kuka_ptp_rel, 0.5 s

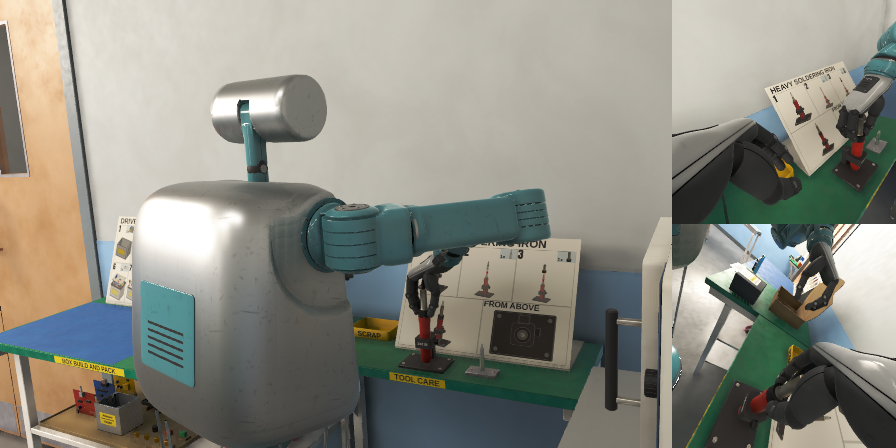R joints 98 30 -104 93 -68 44 143, 477 -34 133, 0 0 -100, 3 100 0, 20, tips 16 29 124, 21 65 125, 4 61 125. L joints 32 62 -28 142 48 -66 72, 416 167 199, 7 -50 -86, -100 0 -8, 21, tips 15 -29 124, 21 -65 126, 4 -65 125. Torso joints 316. Base. Camera -626 -941 586, 67 72 -17, 72 -69 -7

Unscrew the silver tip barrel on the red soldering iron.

R: PTP_REL {A1 -5.46, A2 -18.14, A3 8.23, A4 -32.24, A5 11.78, A6 40.51, A7 -57.50}
R: GRIP(3.6)
R: SET_thumb({thumb_x -1.6, thumb_y 0.6, thumb_z -0.7})
R: SET_index({index_x -0.3, index_y -2.9, index_z -1.0})
R: SET_middle({middle_x 0.2, middle_y -1.2, middle_z -0.7})
L: PTP_REL {A1 0.04, A2 -0.04, A3 -0.02, A4 0.09, A5 -0.06, A6 -0.11, A7 0.07}
